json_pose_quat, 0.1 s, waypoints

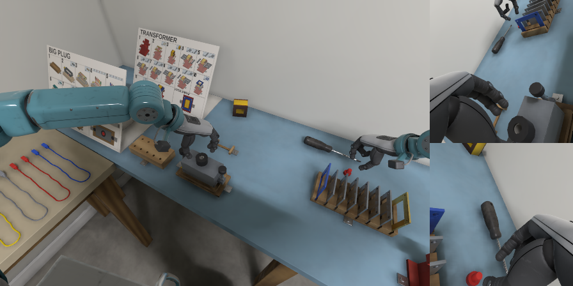R 602 -322 72, 0 0 -100, 90 43 0, 15, tips 15 26 124, 16 68 125, 6 43 74. L 463 156 137, 0 1 -100, -67 75 1, 53, tips 16 -13 125, 24 -81 126, 6 -80 125. Base. Head 15 48. Camera 120 20 577, 65 17 -74, 26 -97 0
{"right": {"position": [0.602, -0.322, 0.072], "rotation": [0.001, 0.534, 0.846, 0.000], "gripper": 0.015, "thumb": [0.015, 0.026, 0.124], "index": [0.016, 0.068, 0.125], "middle": [0.006, 0.043, 0.074]}, "left": {"position": [0.463, 0.156, 0.137], "rotation": [0.001, -0.356, 0.934, 0.004], "gripper": 0.053, "thumb": [0.016, -0.013, 0.125], "index": [0.024, -0.081, 0.126], "middle": [0.006, -0.080, 0.125]}, "base": [0.000, 0.000, 0.000], "head": [0.263, 0.838]}

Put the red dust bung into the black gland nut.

{"right": {"position": [0.602, -0.323, 0.060], "rotation": [0.003, 0.534, 0.845, 0.001], "index": [0.015, 0.068, 0.125], "middle": [0.007, 0.043, 0.074]}, "left": {"position": [0.463, 0.157, 0.136], "gripper": 0.052}}
